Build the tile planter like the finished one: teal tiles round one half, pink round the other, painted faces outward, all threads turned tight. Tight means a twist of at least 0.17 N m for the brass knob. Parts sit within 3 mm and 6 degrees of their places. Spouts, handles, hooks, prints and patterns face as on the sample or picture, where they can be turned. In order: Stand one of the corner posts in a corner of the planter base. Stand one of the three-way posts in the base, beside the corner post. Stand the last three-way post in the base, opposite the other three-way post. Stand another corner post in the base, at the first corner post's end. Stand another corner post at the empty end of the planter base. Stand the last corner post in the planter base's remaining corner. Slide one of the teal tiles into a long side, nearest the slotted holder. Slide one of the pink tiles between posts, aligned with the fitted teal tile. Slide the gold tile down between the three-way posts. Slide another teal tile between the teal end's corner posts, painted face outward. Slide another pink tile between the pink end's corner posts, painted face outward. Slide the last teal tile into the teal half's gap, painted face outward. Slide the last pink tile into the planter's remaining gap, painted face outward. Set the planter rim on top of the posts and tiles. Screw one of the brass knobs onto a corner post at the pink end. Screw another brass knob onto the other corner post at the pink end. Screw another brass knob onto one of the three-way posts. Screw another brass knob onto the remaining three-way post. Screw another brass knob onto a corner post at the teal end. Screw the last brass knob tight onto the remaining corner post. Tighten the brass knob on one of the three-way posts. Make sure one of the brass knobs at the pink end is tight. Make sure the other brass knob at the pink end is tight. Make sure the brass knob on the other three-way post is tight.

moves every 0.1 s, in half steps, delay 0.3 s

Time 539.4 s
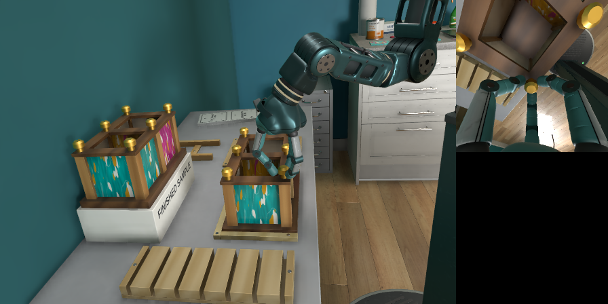C524 R519588427501600501600499501022t500479652i516509651m484509652e593545457

R498498500502618500500t500507497i491495495m510494495
R498498500502618500500t500499500i500500501m500500501
R498498502500560500500i501500500m499501500
R500500502500470500500t500498500i501501500m499501500
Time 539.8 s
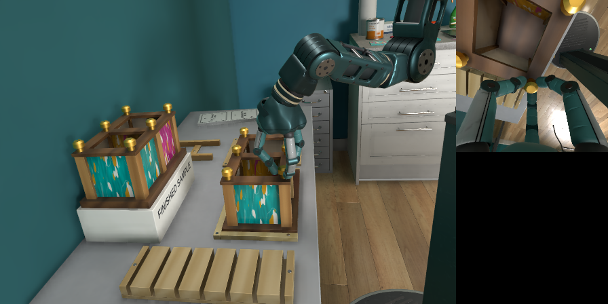C524 R519588427501600499591499459019t500480651i514508651m485508651e590544453

R502500502500406500500t500498500i501501499m498501499
R502500502500384500500t500498501i501501500m500500501
R502500502500382500500t500503501m499500501
R500500500500384500500t500503501i502501501m499501501
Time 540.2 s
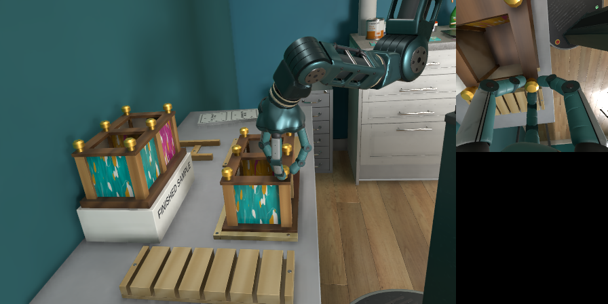C524 R519588427500600499569499428023t500479651i517510652m484509652e585542450

R498500500500442502500t500504500
R500500500500530502500t500504498i494497498m508496497
R502502500500594500500t500511494i484491492m517490491
R500500500500616500500t500515492i480489489m522488487
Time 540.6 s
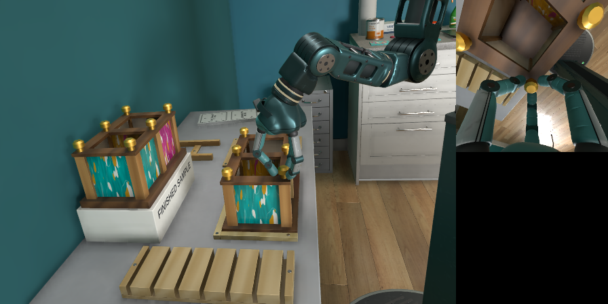C524 R519588427501600500600499501025t500479653i518511652m483510653e593545457

R500500500500618500500t500507497i492496496m509495495
R500498500500616500500t500499501i503502501m498501501
R500498500502560500500t500498501m497502501
R500498500502470500500t500498501i504502501m496502501
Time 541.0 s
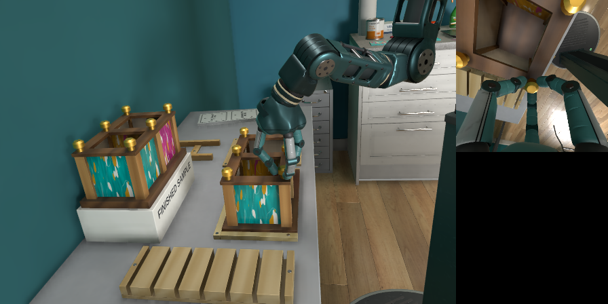C524 R519588427501600499591499458020t500481651i516509651m485509652e590544453

R502500500500406500500t500497500i503502500m497502500
R504500503500384500500t500499500i501501501m499500500
R502500502500382500500t500504500i497498501m503498500
R500500502500384500500
